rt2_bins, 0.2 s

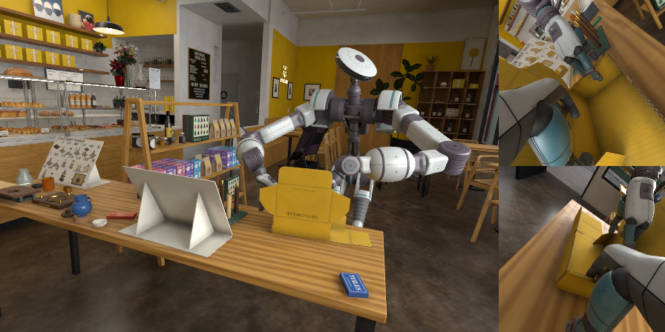R 739 -170 61, 4 -8 -100, -5 100 -8, 47, tips 22 12 153, 21 105 154, 9 55 93. L 760 26 89, 27 7 -96, -40 91 -5, 44, tips 21 -11 139, 23 -96 140, 9 -54 92. Base. Camera 1881 375 530, -84 -49 -21, -51 86 4

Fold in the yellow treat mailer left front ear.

0 128 128 128 128 128 128 152 128 128 128 128 127 127 128 128 128 109 137 132 120 132 153 173 129 121 127 128 128 128 128 128 128 128 128 128
